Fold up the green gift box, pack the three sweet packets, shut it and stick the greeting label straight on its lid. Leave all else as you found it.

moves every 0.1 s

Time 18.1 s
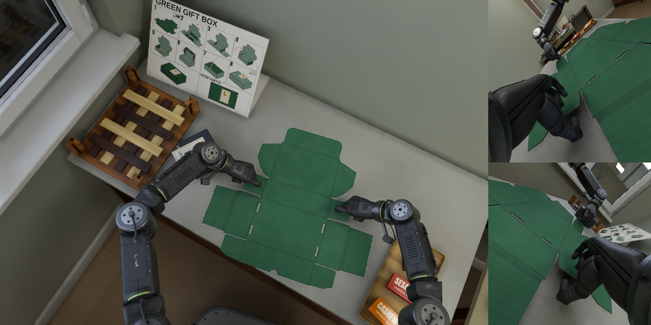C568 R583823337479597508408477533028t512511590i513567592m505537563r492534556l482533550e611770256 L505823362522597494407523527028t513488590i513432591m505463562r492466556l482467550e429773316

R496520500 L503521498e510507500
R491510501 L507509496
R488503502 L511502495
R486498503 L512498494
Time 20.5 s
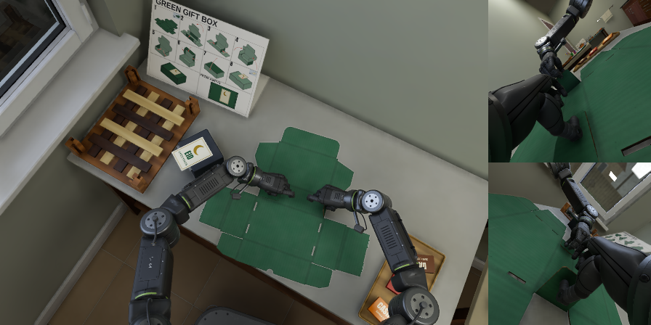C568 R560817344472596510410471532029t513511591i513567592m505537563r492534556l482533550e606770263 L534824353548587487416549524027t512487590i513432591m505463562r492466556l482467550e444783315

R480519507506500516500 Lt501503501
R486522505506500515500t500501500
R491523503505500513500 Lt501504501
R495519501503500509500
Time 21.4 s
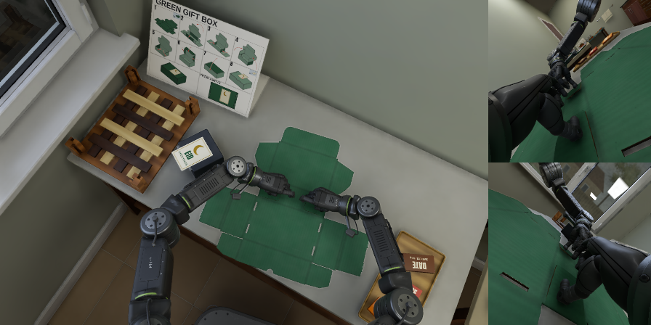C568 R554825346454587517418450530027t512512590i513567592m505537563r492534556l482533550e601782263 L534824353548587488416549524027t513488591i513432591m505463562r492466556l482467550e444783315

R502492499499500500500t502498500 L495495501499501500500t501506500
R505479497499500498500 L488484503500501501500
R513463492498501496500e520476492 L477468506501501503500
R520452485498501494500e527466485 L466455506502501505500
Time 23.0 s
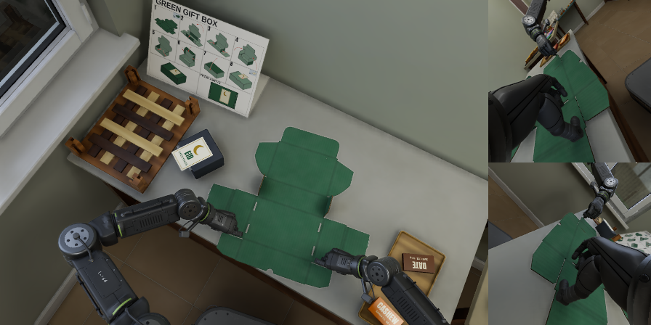C568 R566823295489599505407488535029t513511591i513567592m505537563r492534556l482533550e626762224 L488823321512599498405512528028t513488590i513432591m505463562r492466556l482467550e398765299

R500520484 L490521487500501505500
R501511493
hold
hold
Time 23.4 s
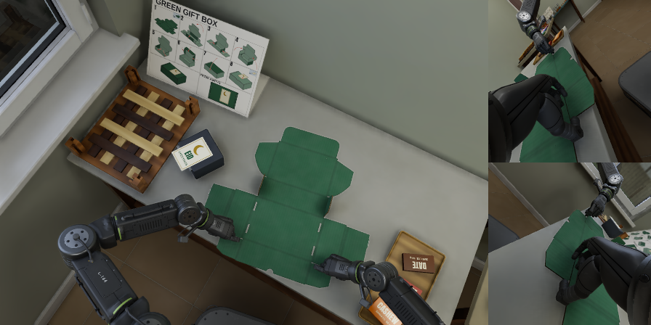C568 R566827292491600503407491535029t513511591i513567592m505537563r492534556l482533550e626763223 L487827319508600498405509529028t513488590i513432591m505463562r492466556l482467550e397766298

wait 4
L500500500
hold
hold
hold
R498505500 L500505499
R497510500 L501509499
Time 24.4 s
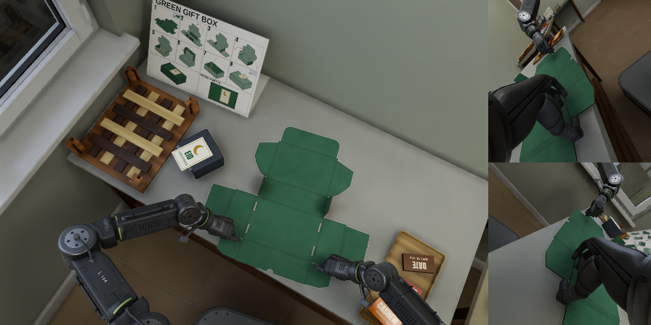C568 R566827292491600503407491535029t513511591i513567592m505537563r492534556l482533550e626763223 L487827319508600497405509529028t513488590i513432591m505463562r492466556l482467550e397767299

R496510501 L503510498
R495506501 L504506497
R493502501 L506503497
R492501501 L507500497
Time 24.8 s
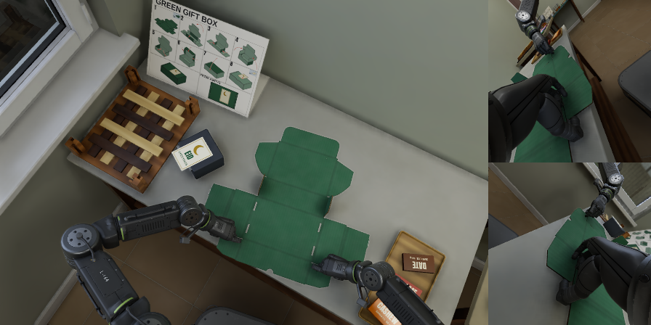C568 R565829293492600503407491535029t513511591i513567592m505537563r492534556l482533550e626764225 L488830319508600497405509529028t513488590i513432591m505463562r492466556l482467550e398768299

R493501501t500501500 L506500497
R496500501
R498497500500500501500 L502497498500500499500t500501500
R498494500501500502500 L501494499500500497500
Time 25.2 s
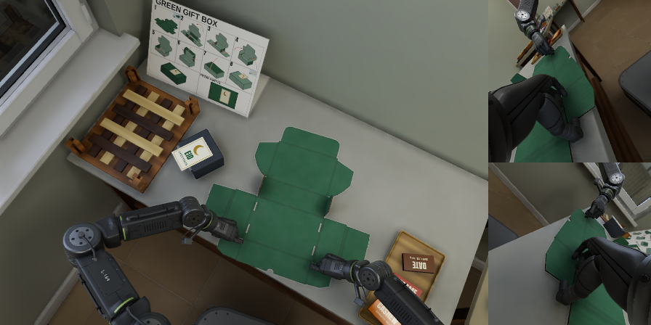C568 R564829293492600503407491535029t513511591i513567592m505537563r492534556l482533550e625765226 L489829318508600498405509529029t513489590i513432591m505463562r492466556l482467550e399768300

R497489500501500504500 L502489499499500496500t499500500
R497485500502500505500 L502485498499500495500
R495481500502500506500 L503481497498500494500e497492499
R494479501502500506500t500502499 L505479496498500494500e497493499
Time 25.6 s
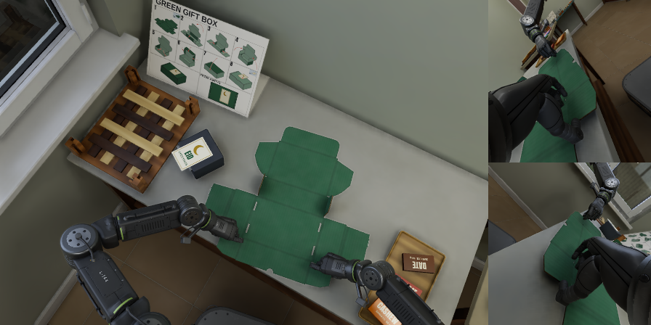C568 R563826293488599504407487535029t513510591i513567592m505537563r492534556l482533550e626764224 L490826318512599497405513529030t513491591i513432591m505463562r492466556l482467550e398767299

R491478502502500506500 L508477496498500494500t500497499
R489477503502500506500 L510477496498500494500
R486478504502500505500 L513479495498500495500t500496499
R485481504502500504500t499504499 L514481494499500496500t500495498
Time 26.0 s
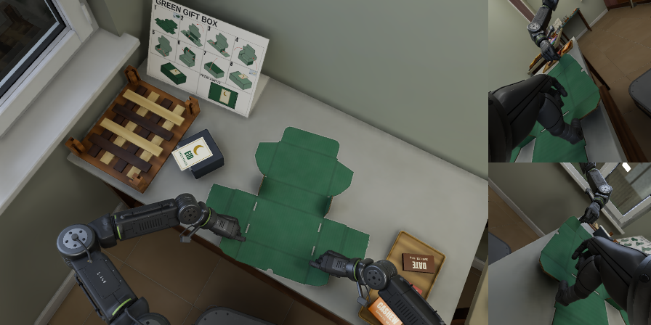C568 R560818294481598507408480534030t513509591i513567592m505537563r492534556l482533550e626763223 L493818317519598495406520528030t513491591i513432591m505463562r492466556l482467550e397765299

R488487503t499504499 L512487495499500497500
Rt499504499
R496498501
Rt499501499 Lt499499500
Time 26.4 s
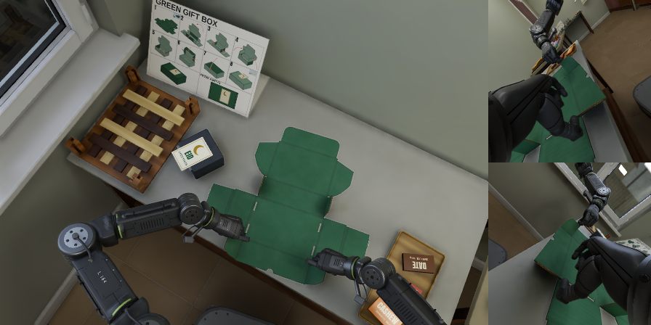C568 R557815295480598508409478534026t513513590i513567592m505537563r492534556l482533550e626762224 L495814316521598494406522528026t513487590i513432591m505463562r492466556l482467550e398765300

Lt499500500
hold
Rt499499500
Lt500501500
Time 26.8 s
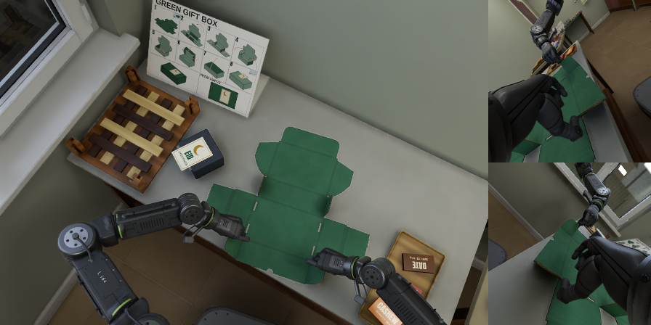C568 R557815295480598508409478534026t513513590i513567592m505537563r492534556l482533550e626762224 L495814316521598494406522528027t513487590i513432591m505463562r492466556l482467550e398765300

R502500499 L497501500
R508498496t500499500 L491499502
R514501494 L485502504t500501500
R517508493 L482508505
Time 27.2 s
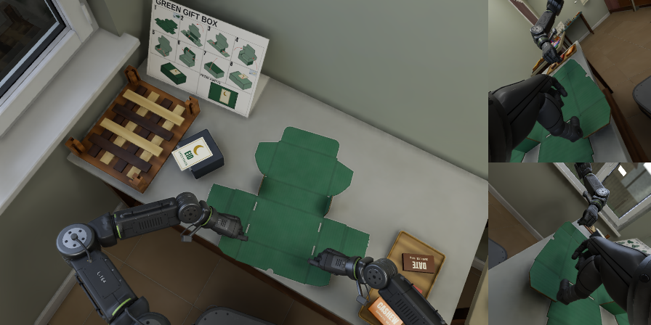C568 R559815295479597508409478534027t512512590i513567592m505537563r492534556l482533550e626762222 L494815317522597494407523528028t513488590i513432591m505463562r492466556l482467550e396765298

R517516492 L482516504
R516521493 L483521505
R514525495 L486526505
R509531497e499507501 L491531503
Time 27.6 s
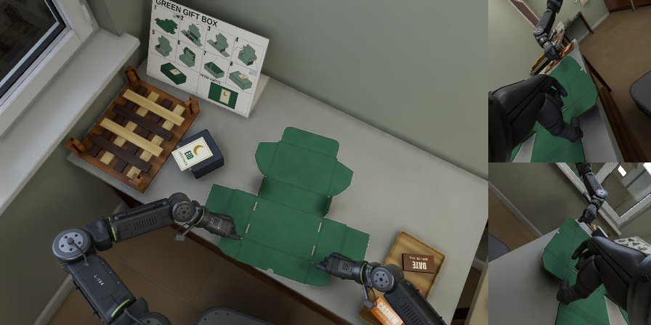C568 R565821293479597508409477534028t513511590i513567592m505537563r492534556l482533550e626764219 L488821319522597494407523528028t513489590i513432591m505463562r492466556l482467550e394766296

R502529499e498507507 L497529500
R496520501 L503520498
R492510502 L508510496
R489503502 L511503495
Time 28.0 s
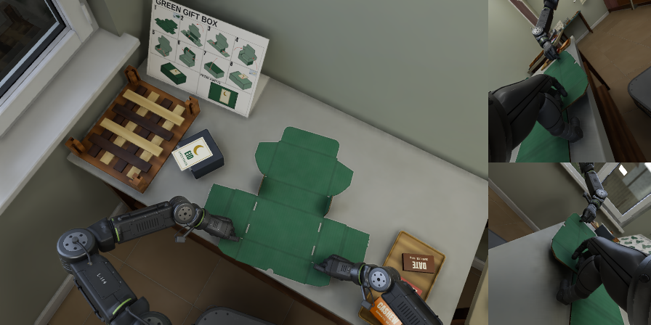C568 R565828293479597508409477534028t513511590i513567592m505537563r492534556l482533550e626766221 L488828319522597494407523528028t513489590i513432591m505463562r492466556l482467550e396769296

R487498503 L513498494
R487494503500500499500 L512494495501500501500
R486488504499500498500 L513488495501500503500
R486482504499500496500 L514482495502500504500
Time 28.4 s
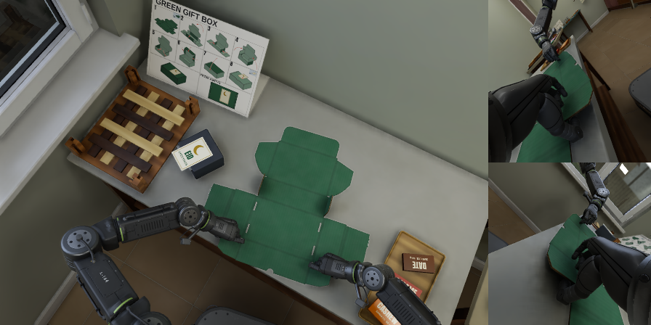C568 R561827294480598507409479534028t513511590i513567592m505537563r492534556l482533550e625766224 L492827317521598494406521528028t513489590i513432591m505463562r492466556l482467550e398769298

R484480505498500495500 L516478494502500504500e510490512
R482482505 L518477493501500504500e511489513
R480486506499500497500 L521478491
R481490505500500500500 L525480490499500499500
